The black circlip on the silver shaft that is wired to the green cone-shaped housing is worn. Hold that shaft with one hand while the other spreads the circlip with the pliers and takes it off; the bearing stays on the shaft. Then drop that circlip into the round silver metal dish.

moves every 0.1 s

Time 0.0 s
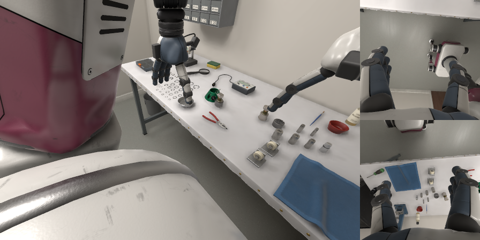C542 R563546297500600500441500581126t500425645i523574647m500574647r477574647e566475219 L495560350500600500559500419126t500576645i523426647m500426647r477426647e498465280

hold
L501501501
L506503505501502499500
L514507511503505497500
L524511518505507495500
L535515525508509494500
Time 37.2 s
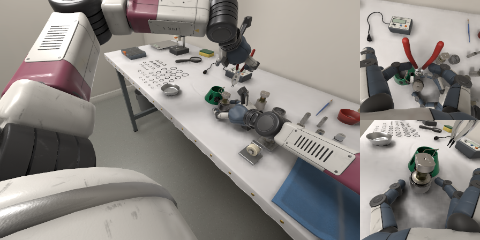C542 R546593371470535589590480538064t500458645i523603629m500540647r477603629e577550244 L556555382553567552568503426031t500526629i523406637m500477631r477411639e445515351

Rt500505500m500495500
Rt500505500m500495500
Rt500505500m500495500
Rt500505500m500495500
Rt500505500m500495500
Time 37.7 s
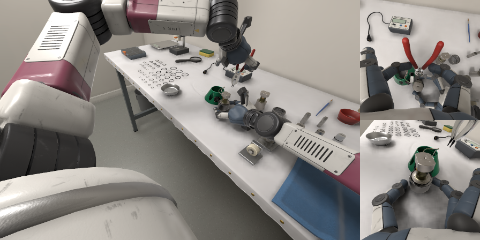C542 R546593371471535589590480538050t500465645i523603629m500532647r477603629e577550244 L556555382553567552568503426031t500526629i523406637m500477631r477411639e445515351

Rt500505500m500495500
Rt500505500m500495500
Rt500505500m500499500
Rt500505499i500499501m500492498r500499501
Rt500513496i500495504m500478493r500495504
R500500500t500521493i500494505m500466487r500494505
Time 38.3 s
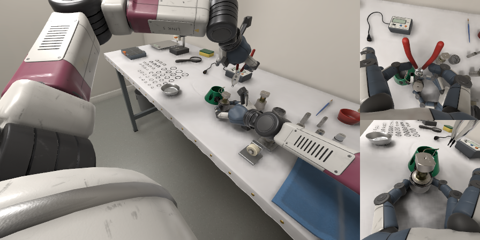C542 R546593371471535589590480538042t500469645i523601630m500529646r477601630e577550244 L556555382553567552568503426031t500526629i523406637m500477631r477411639e445515351

Rt500523492i500494505m500465485r500494505
Rt500524492i500494505m500464485r500494505
Ri500494505r500494505
Ri500493505r500493505
Ri500493504r500493504
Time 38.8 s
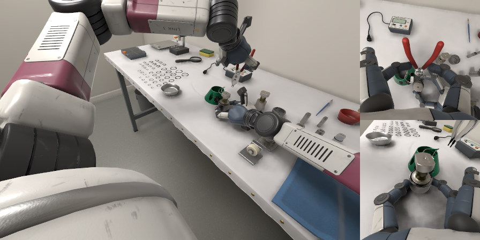C542 R546593371471535589591480538041t500470644i523593637m500528646r477593637e577550244 L556555382553567552568503426031t500526629i523406637m500477631r477411639e445515351

Lt500497500m500505498
Ri500494503r500494503 Li500501501r500502501
Ri500493504r500493504 Li500502501r500503502
Lt500497499m500505498r500503502
Ri500494503r500494503 Lr500503502
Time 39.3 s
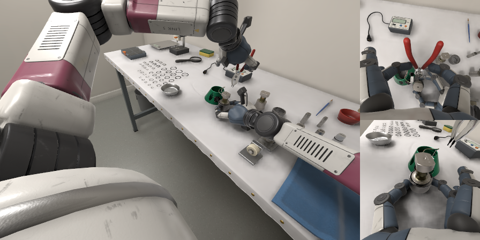C542 R546593371471535589591480538041t500470644i523582643m500528646r477582643e577550244 L556555382553567552568503426030t500525629i523408638m500477630r477414641e445515351

Li500504502
Lt500496499i500505503m500505498
Li500506503
hold
hold
hold
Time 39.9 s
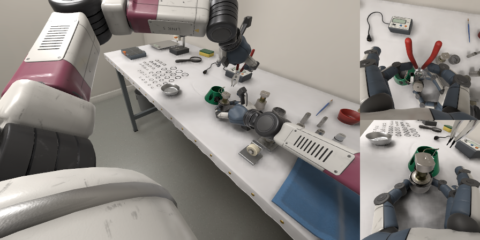C542 R546593371471535589591480538041t500470644i523578645m500528646r477578645e577550244 L556555382553567552568503426028t500524629i523415641m500478630r477415642e445515351

hold
Lt500498499
Li500499500m500504498r500499499
Li500498499r500498498
Li500497499r500497498
Li500497499r500497498
Li500498499m500503499r500497498
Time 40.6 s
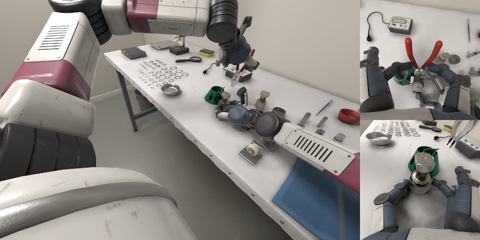C542 R546593371471535589591480538041t500470644i523578645m500528646r477578645e577550244 L556555382553567552568503426029t500524630i523411640m500478630r477413640e445515351

Li500499499
Li500498499r500498499
Lr500498499
Lt500498499i500499499
Li500497498r500499499
Lr500499499
Li500498499
Li500497498r500499499
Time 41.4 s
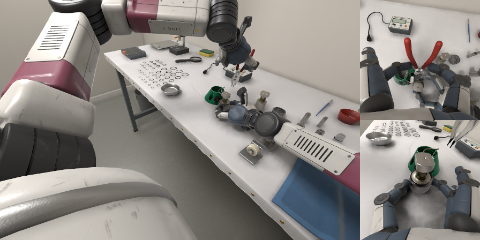C542 R546593371471535589591480538041t500470644i523578645m500528646r477578645e577550244 L556555382553567552568503426029t500525630i523405636m500477631r477409637e445515351

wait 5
Li500498498r500499500
hold
hold
Lm500503499
hold
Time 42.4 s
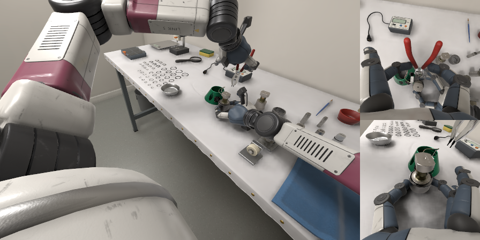C542 R546593371471535589591480538041t500470644i523578645m500528646r477578645e577550244 L556555382553567552568503426029t500525630i523407637m500477631r477408637e445515351

hold
Lr500499499
hold
Li500495496
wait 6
Lr500499500
Lt500499499
Lr500499500
hold
